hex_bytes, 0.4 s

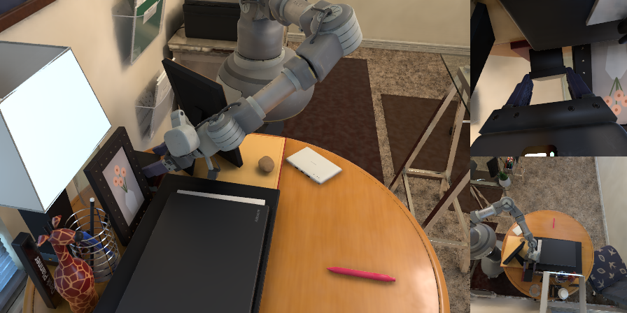R -203 625 746, -82 54 18, -19 5 -98, 66. Camera 1468, 0 63 77, 100 0 0

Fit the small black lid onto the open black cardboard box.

8517FB8397AF87E86F5B3
